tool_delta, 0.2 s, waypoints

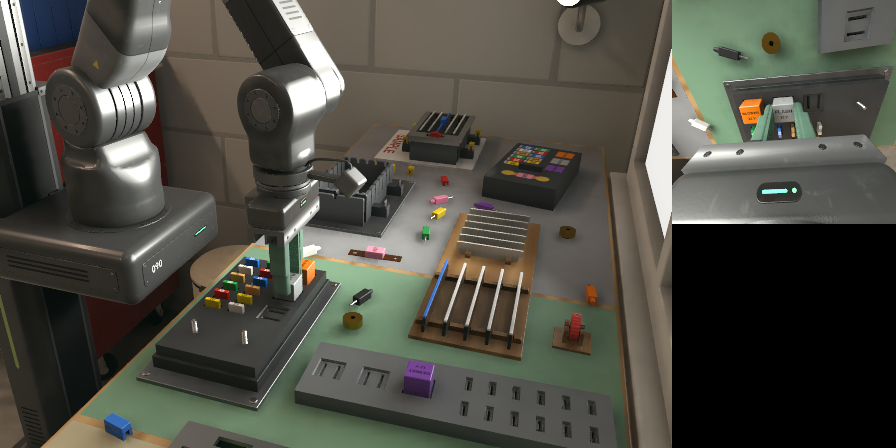R -59 405 690, 1 100 0, -33 0 -94, 26. Base. Camera 466, 0 43 90, 100 0 0

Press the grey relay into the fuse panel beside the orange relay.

R498499519500500501474 B500500500
